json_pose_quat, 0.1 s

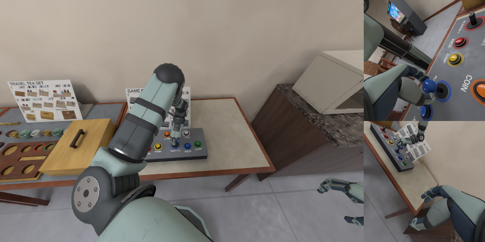R 392 -259 1132, 0 1 -100, 65 76 0, 53, tips 13 6 105, 20 72 105, 5 72 105, -8 34 55. L 395 298 921, 0 1 -100, 93 37 0, 32, tips 13 -17 105, 19 -61 106, 6 -61 106, -9 -36 46. Base. Head 36 49. Camera 118 44 1518, 53 39 -76, 59 -81 0
{"right": {"position": [0.392, -0.259, 1.132], "rotation": [0.002, -0.344, -0.939, -0.003], "gripper": 0.053, "thumb": [0.013, 0.006, 0.105], "index": [0.020, 0.072, 0.105], "middle": [0.005, 0.072, 0.105], "ring": [-0.008, 0.034, 0.055]}, "left": {"position": [0.395, 0.298, 0.921], "rotation": [0.004, -0.561, -0.828, -0.003], "gripper": 0.032, "thumb": [0.013, -0.017, 0.105], "index": [0.019, -0.061, 0.106], "middle": [0.006, -0.061, 0.106], "ring": [-0.009, -0.036, 0.046]}, "base": [0.000, 0.000, 0.000], "head": [0.630, 0.858]}

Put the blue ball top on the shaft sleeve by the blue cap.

{"right": {"position": [0.392, -0.258, 1.133], "rotation": [0.001, -0.344, -0.939, -0.002]}, "left": {"position": [0.395, 0.299, 0.920], "rotation": [0.001, -0.352, -0.936, 0.000], "gripper": 0.040, "thumb": [0.013, -0.012, 0.105], "index": [0.019, -0.065, 0.106], "middle": [0.006, -0.065, 0.106]}}
